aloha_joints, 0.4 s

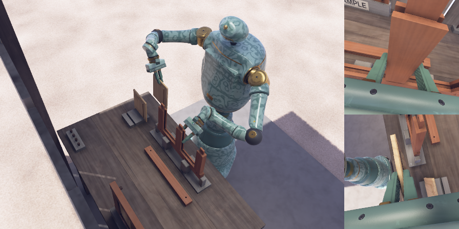R joints 76 49 -56 110 135 -104 2, 432 -150 1177, 0 52 -85, 100 0 0, 9. L joints 58 46 -86 125 26 -95 -64, 495 171 1022, 86 1 -50, 1 -100 0, 50. Torso joints 417. Base. Camera 1158 961 2388, -40 -53 -75, -83 56 4
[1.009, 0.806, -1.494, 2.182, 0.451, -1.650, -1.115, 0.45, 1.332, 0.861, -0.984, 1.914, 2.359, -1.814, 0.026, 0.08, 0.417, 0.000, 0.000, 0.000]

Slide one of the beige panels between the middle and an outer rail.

[0.998, 0.804, -1.507, 2.155, 0.441, -1.618, -1.119, 0.36, 1.336, 0.856, -0.986, 1.906, 2.361, -1.817, 0.026, 0.00, 0.417, 0.000, 0.000, 0.000]
